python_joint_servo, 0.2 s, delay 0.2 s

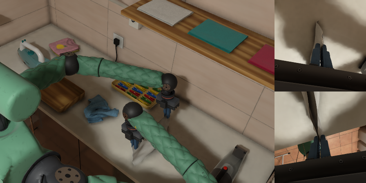R joints 70 49 -79 131 -105 104 81, 560 -176 135, 0 -16 -99, -2 -99 16, 4. L joints 79 11 -83 80 81 -85 -112, 825 -179 135, -1 -15 -99, -1 -99 15, 4. Torso joints 786. Base. Camera -224 -679 1340, 61 41 -68, 62 -78 8
right.servo_j([1.219, 0.853, -1.383, 2.294, -1.830, 1.818, 1.421])
right.gripper.move(0.004)
left.servo_j([1.370, 0.188, -1.447, 1.402, 1.421, -1.476, -1.955])
left.gripper.move(0.004)
torso.move(0.786)
base.move(0.000, 0.000, 0.000)

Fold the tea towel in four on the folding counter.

right.servo_j([1.341, 0.751, -1.575, 2.251, -1.822, 1.819, 1.517])
right.gripper.move(0.007)
left.servo_j([1.310, 0.275, -1.411, 1.466, 1.422, -1.377, -1.996])
left.gripper.move(0.000)
torso.move(0.785)
